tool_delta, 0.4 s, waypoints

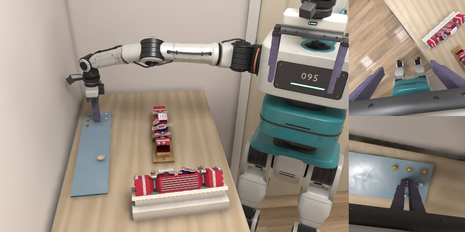R -335 835 1246, 0 100 -1, -12 1 99, 10. L 304 397 748, 0 100 0, -91 0 42, 128. Base. Camera 856, 0 55 83, 100 0 0

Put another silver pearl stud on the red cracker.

R496495459500500500490 L500500500 B500500500
